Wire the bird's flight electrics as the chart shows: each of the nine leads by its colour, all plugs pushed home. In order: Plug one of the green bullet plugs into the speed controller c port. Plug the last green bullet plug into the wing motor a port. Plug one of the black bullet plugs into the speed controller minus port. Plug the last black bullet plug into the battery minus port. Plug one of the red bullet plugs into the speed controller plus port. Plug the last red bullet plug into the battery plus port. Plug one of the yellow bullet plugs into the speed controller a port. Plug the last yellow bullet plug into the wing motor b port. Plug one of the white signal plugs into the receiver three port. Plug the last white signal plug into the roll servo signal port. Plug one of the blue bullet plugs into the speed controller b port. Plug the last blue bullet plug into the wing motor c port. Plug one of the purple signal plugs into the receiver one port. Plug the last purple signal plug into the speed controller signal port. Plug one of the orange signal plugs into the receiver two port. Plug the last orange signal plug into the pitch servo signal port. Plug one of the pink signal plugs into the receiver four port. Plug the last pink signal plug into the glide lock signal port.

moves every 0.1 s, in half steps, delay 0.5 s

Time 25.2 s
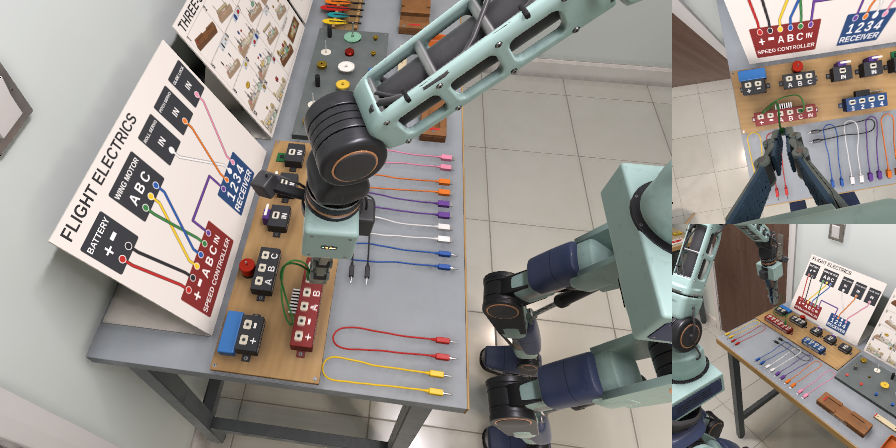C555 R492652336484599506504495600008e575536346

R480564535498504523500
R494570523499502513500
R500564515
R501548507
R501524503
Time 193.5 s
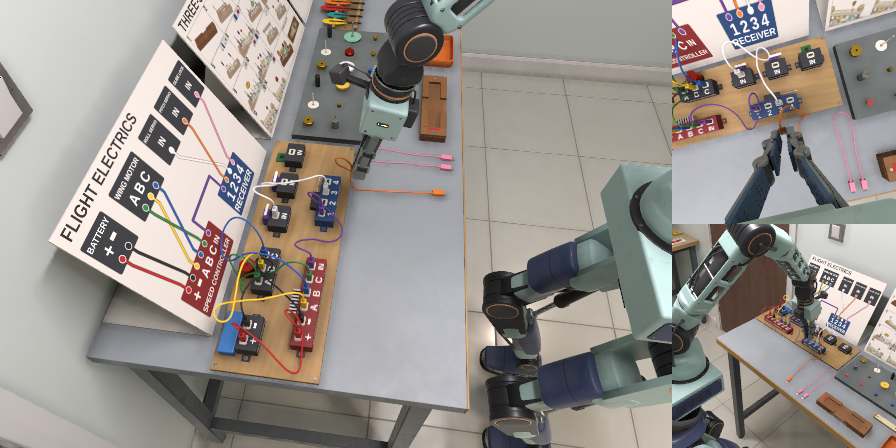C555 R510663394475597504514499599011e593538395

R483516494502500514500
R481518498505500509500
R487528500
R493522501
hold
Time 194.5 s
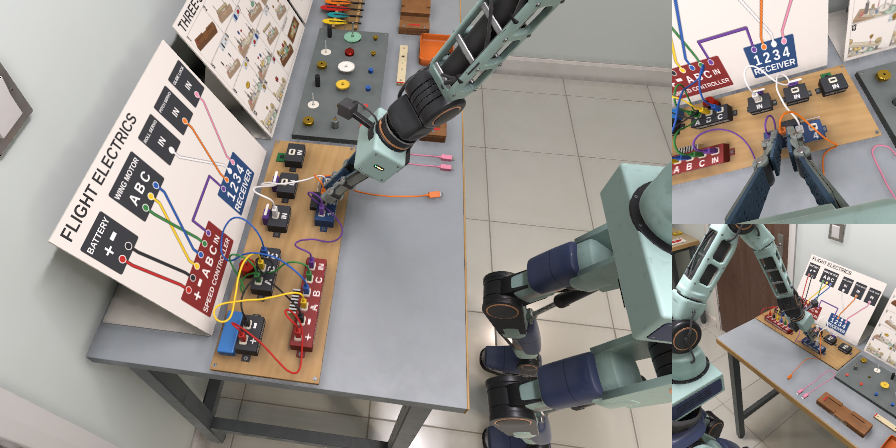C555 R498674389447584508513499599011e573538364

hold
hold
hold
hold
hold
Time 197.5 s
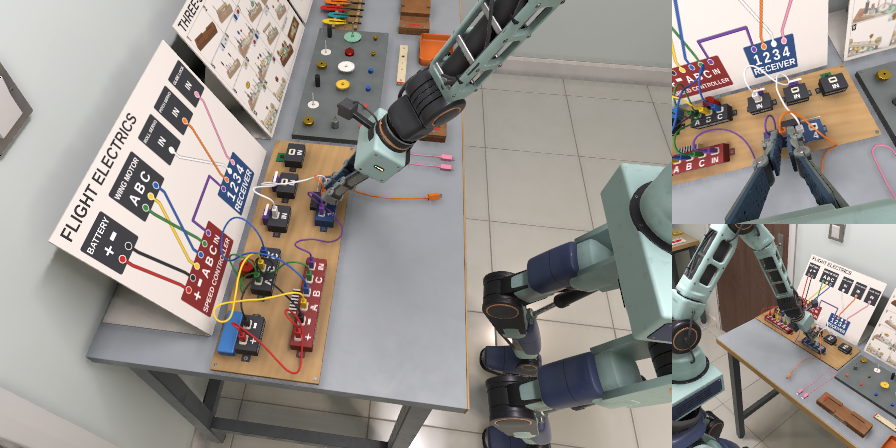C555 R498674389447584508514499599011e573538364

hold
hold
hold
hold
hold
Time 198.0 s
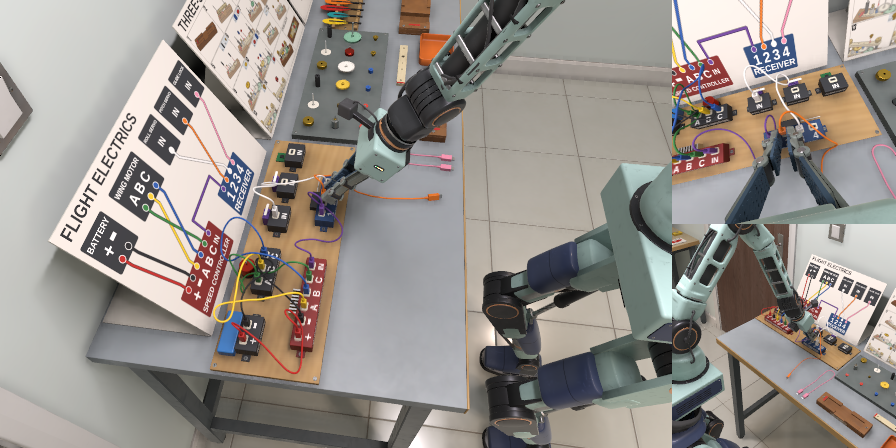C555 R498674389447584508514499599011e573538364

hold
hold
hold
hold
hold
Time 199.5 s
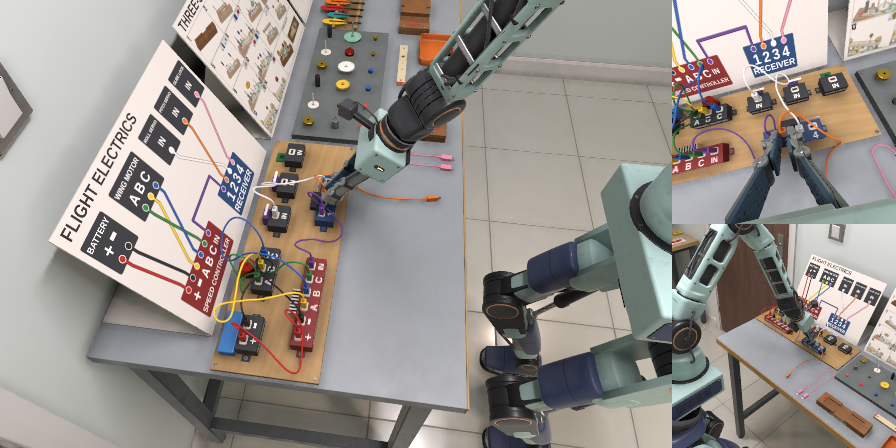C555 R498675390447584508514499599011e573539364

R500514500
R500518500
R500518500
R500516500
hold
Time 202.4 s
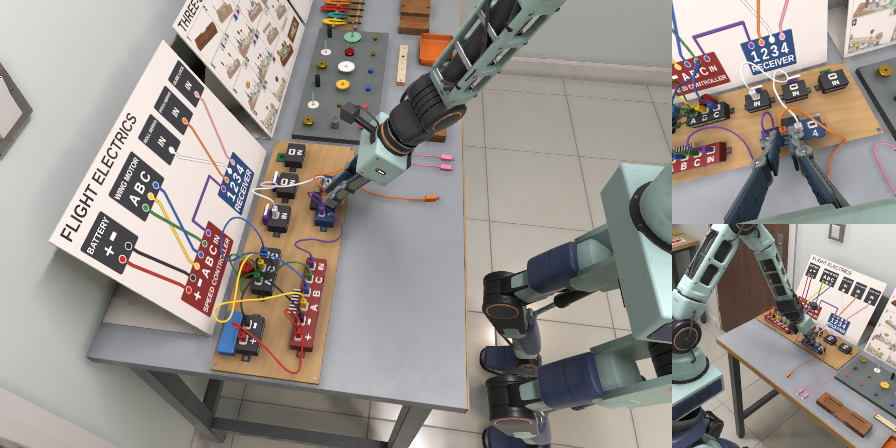C555 R499676390446584508514499599015e572539364

R505486504499498488500e542518599
R505484509500500491500e530514564
R511494501499498488500
R519496502498498479500
R526494505496498470500
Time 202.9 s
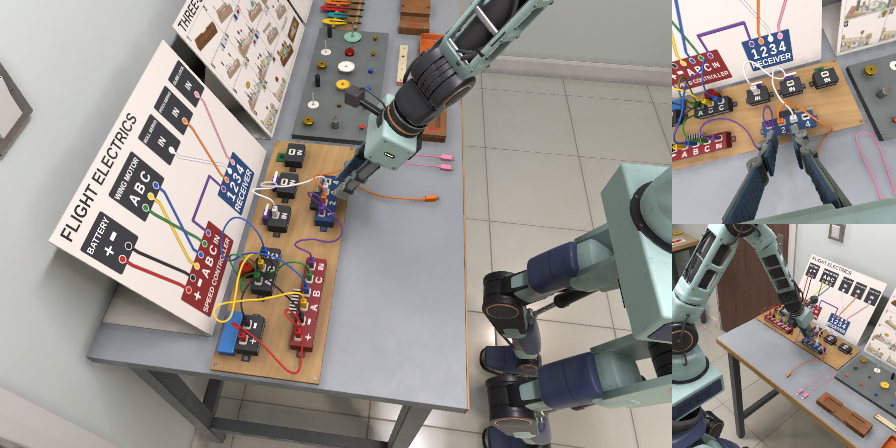C555 R504669390455589507513498599024e584534377

R531496503496496465500
R531498503497496463500
R531500503499496464500
R531502503499498464500
R531504505498498466500e466534515
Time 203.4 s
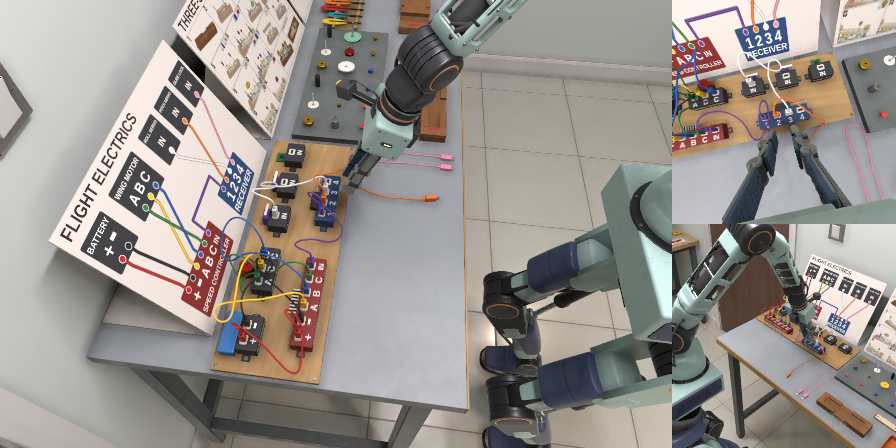C555 R507666391467594507512497599024e592538395

R532506506499496464500
R532506506499496464500
R531506503499498464500
R531508505499498464500
R531510505498496466500
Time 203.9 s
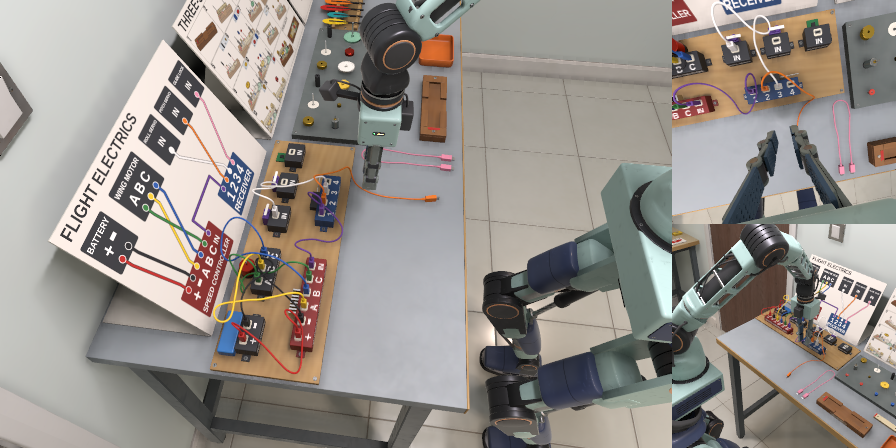C555 R516665392499600504507496600024e588545402

R531512505500496467500
R532514506501496465500
R531516503499496464500e454558499
R530518503499498464500e456562500
R531520505499498464500
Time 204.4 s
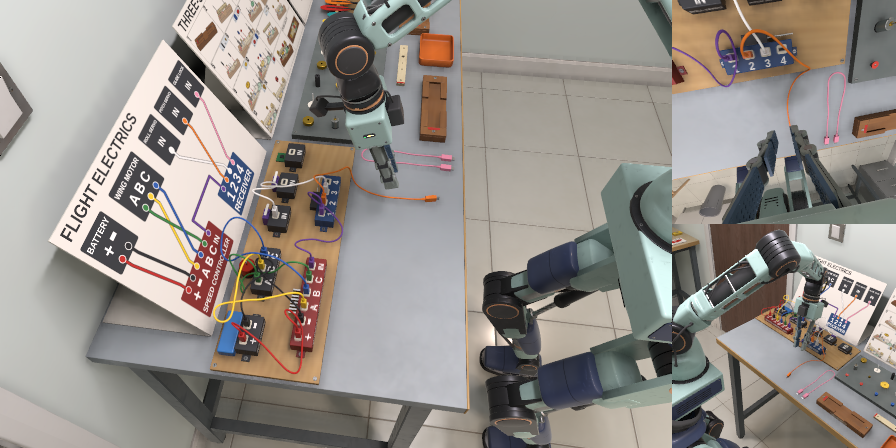C555 R525667394532595503503496600024e577555404

R529522504499496464500
R527526504500496467500
R525530503500496467500
R521532503499496473500
R514534502500498480500
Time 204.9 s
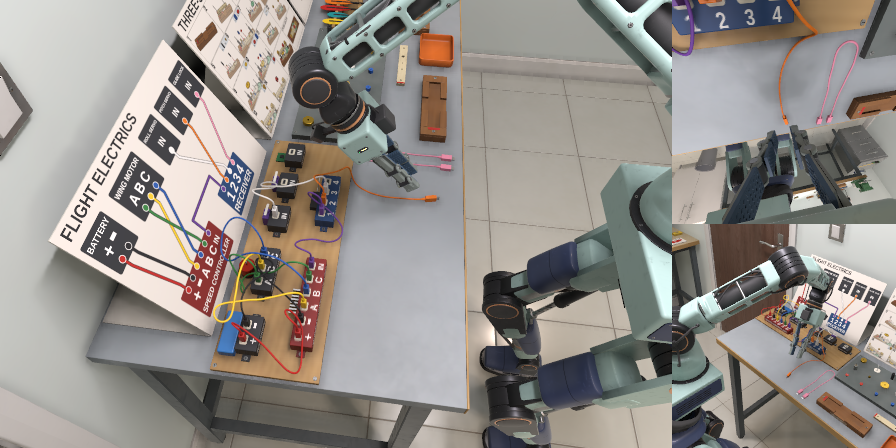C555 R533671395561579503498497600024e565569403

R508520502
R502508501
R500500500500498500500
hold
R500502500500500500491
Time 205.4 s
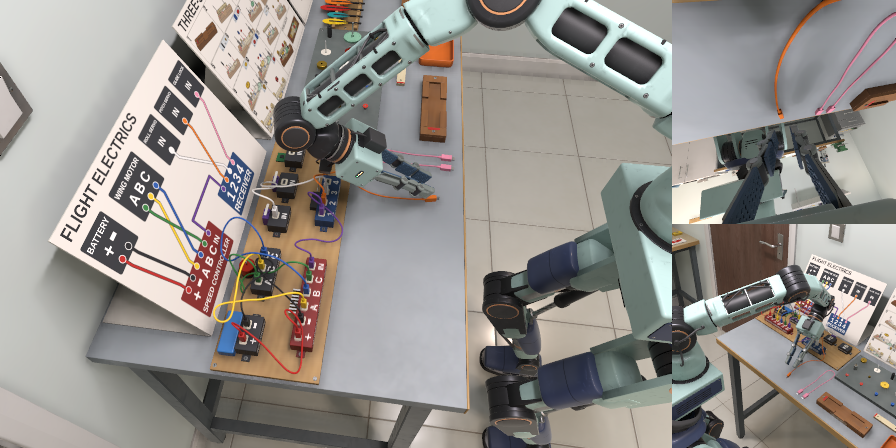C555 R540678396582557505495500600024e554587400

R504510502
R508520502498500499500
R508524502
R504522502
R502516501
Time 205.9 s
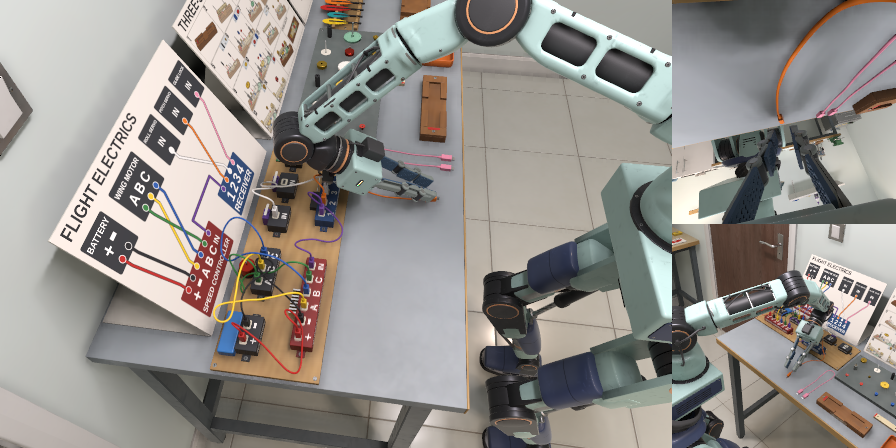C555 R541681396585553505494499600024e552592399

R500512500
hold
R500502500
R500502500499500502492
R500502500499500502492
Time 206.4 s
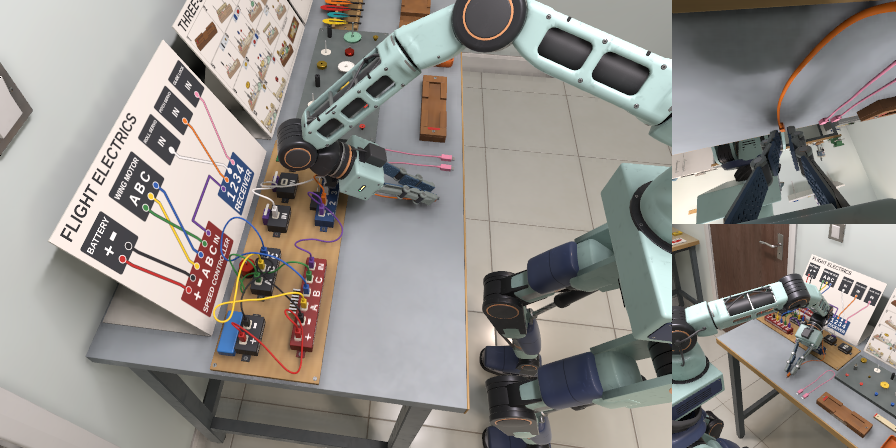C555 R543685397585552505494500600015e552594399

R501502498500500500486
R501500498
hold
hold
R498472499495496506500
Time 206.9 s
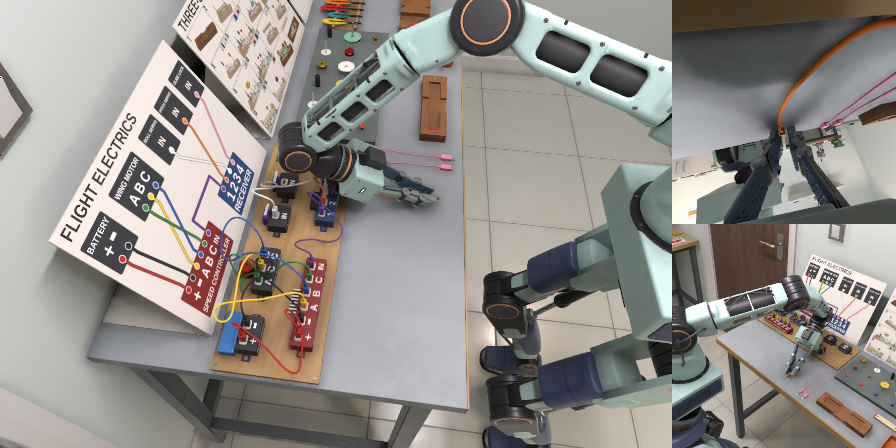C555 R543687397585553505494500600014e552595399

R495444497491490511500
R488432497485486517500
R480436495480482519500
R472440494477480522500
R466444493478480523500
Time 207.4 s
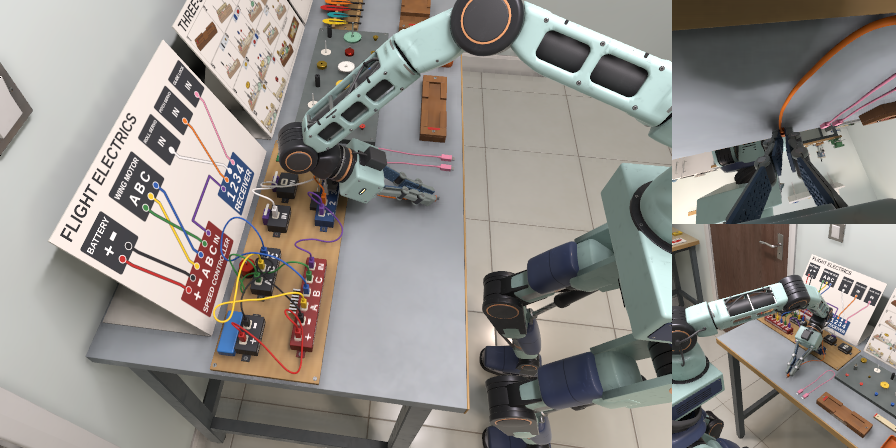C555 R543687397585553505494500600007e552595399

R460452495478482523500
R456460495479482521500
R452466493479480521500e522480510
R446468493478480523500
R447474495478480523500
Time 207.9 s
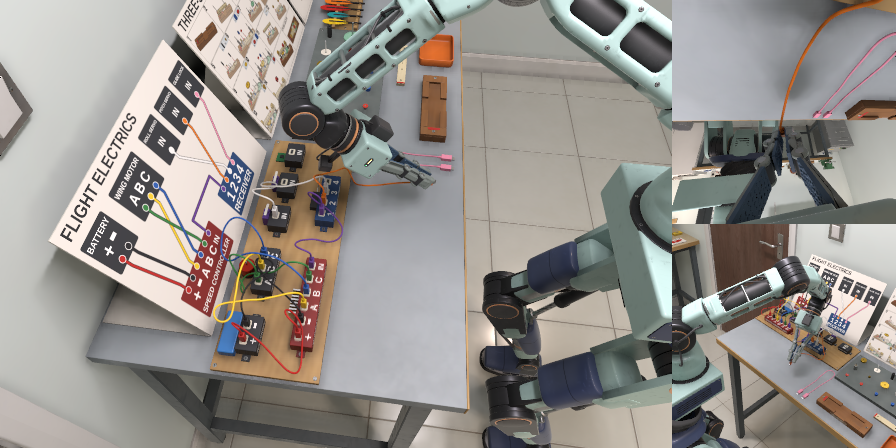C555 R538671395574567508478513597007e560576401

R447480495478480523500
R446484497478480525500
R446486497478482525500
R445488499480482524500
R445492499480480524500
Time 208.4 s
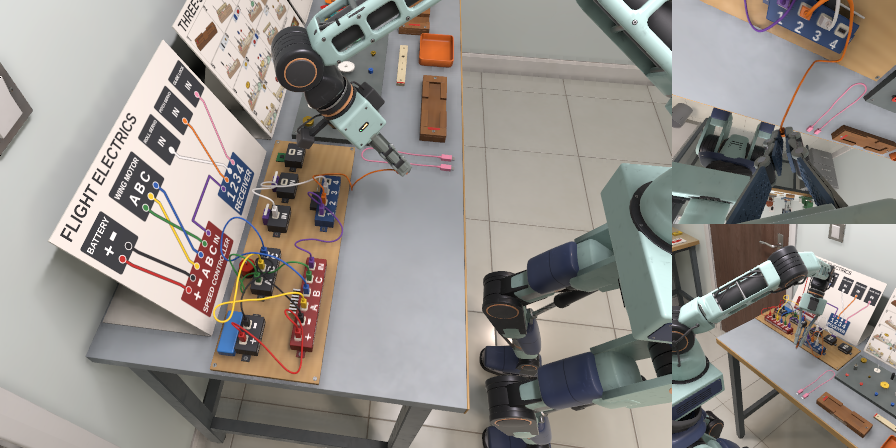C555 R526660394556583504457525587007e566567403

R444494498478480525500e507518523
R445496501478480525500e506524525
R445496505478480523500e503528521
R445498505480480524500
R443500509479480526500
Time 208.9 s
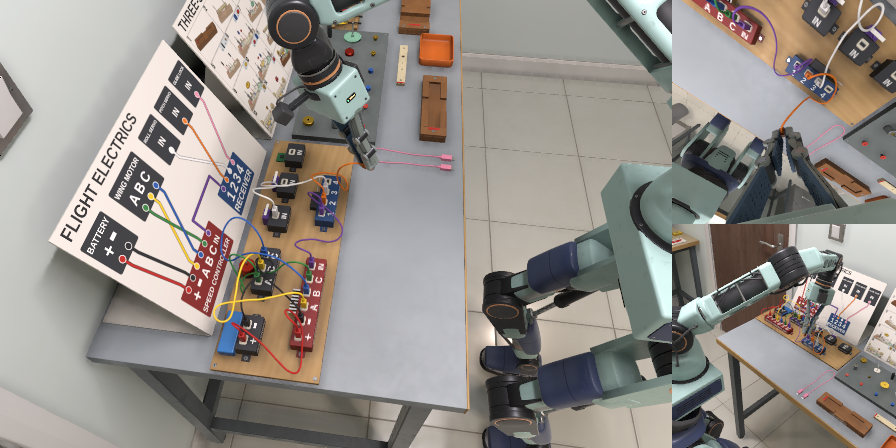C555 R511655393537593495436529571007e570566406

R444502512478482525500
R447504515478482523500
R447508520480480524500
R448514522479480526500
R451520530478480525500
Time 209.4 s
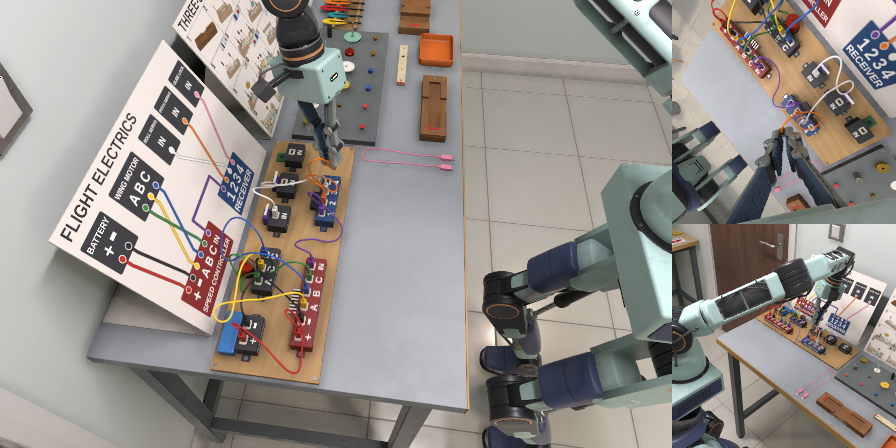C555 R496654393518596480417526550007e570573411

R461532537478482523500
R471544539480482524500
R483556532487486518500
R493564525493492510500
R498560514
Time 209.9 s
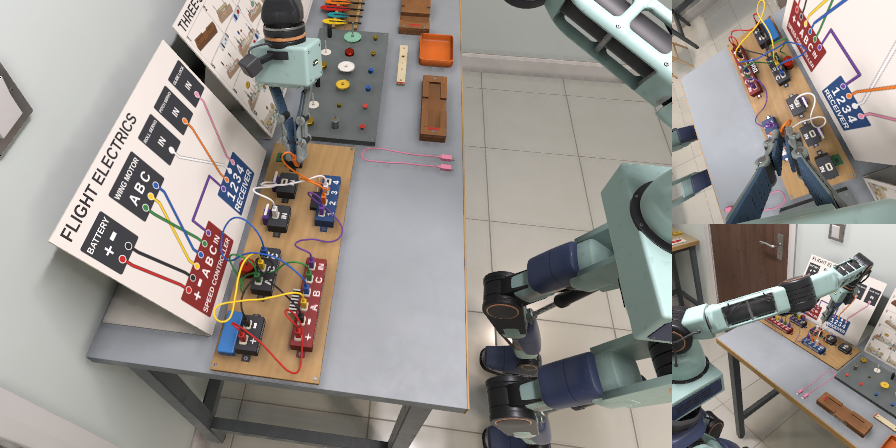C555 R481655397502593462405514529007e567585414

R499548506499500502500
R499526502
hold
hold
hold
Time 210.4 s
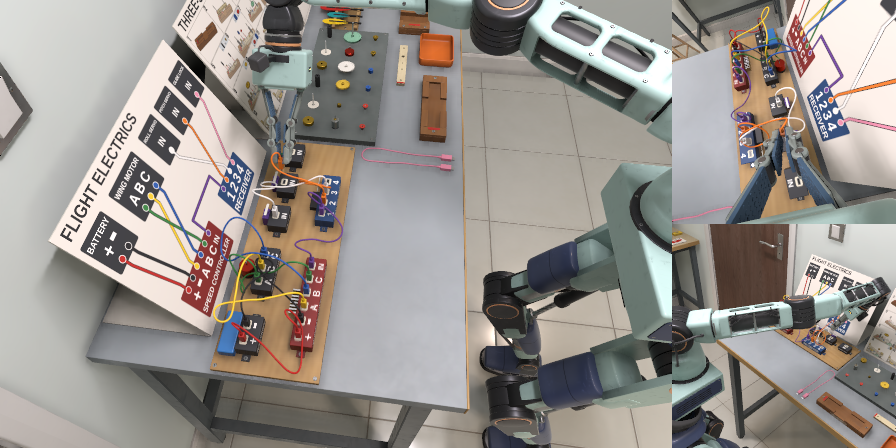C555 R474668407493585448401501514007e561603413

R503502499
R503506497
R501508498
R501508498
R501508498
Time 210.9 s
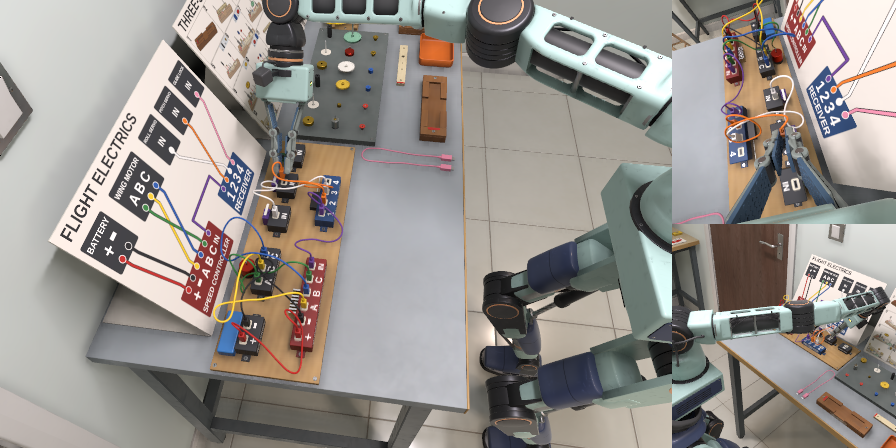C555 R474674407492585447401500514007e561607413

R502510501
R500514500
R500514500
R500518500
R500520500
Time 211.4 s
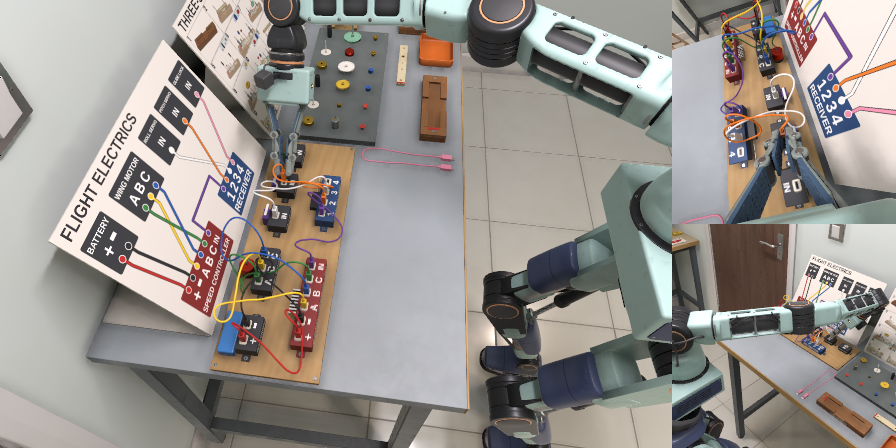C555 R474676407492585447401500514007e561607414

hold
hold
R500510500
R500506500503500499510
R500502500503500499507
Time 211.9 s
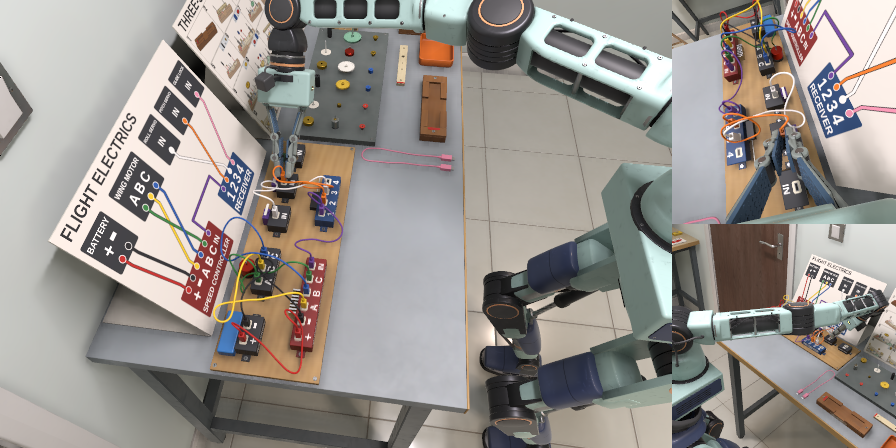C555 R474677407492584447401499514007e561608413

R500500500
hold
hold
R498498499
R498494499
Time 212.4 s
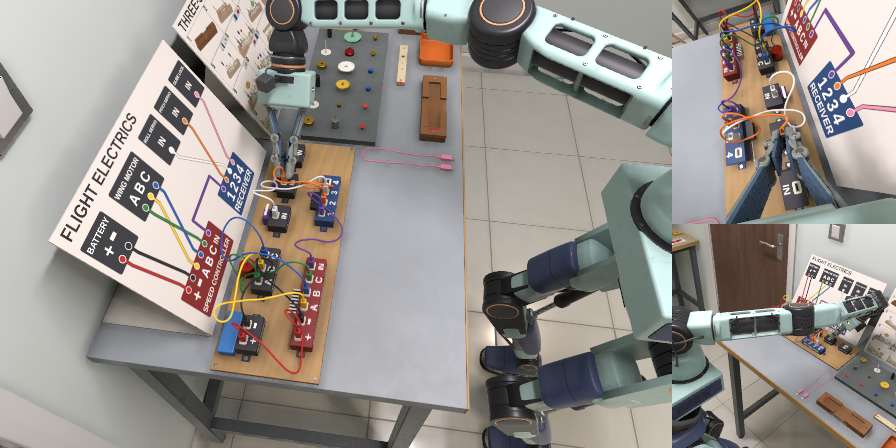C555 R474678407492584447401499514009e562607414

hold
hold
hold
R499500502500500500486
hold
hold
